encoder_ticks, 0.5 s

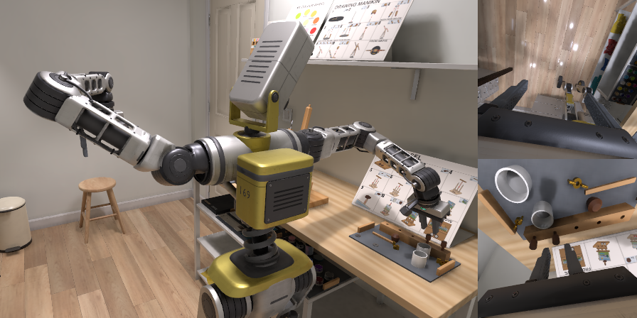R joints 98 80 98 111 -59 -81 -107, -194 -573 96, 0 -44 -90, 100 -1 0, 28. L joints -20 126 35 105 125 -90 32, 382 315 329, 0 0 -100, 0 -100 0, 110. Torso joints 465. Base. Camera -670 494 612, 81 -52 -29, -53 -85 3
3159,2960,3167,3313,1372,1122,832,28,1819,3486,2442,3244,3472,1028,2417,110,465,0,0,2048

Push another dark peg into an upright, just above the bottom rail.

3171,2968,3183,3303,1381,1146,821,28,1819,3486,2442,3244,3472,1028,2417,110,465,0,0,2048
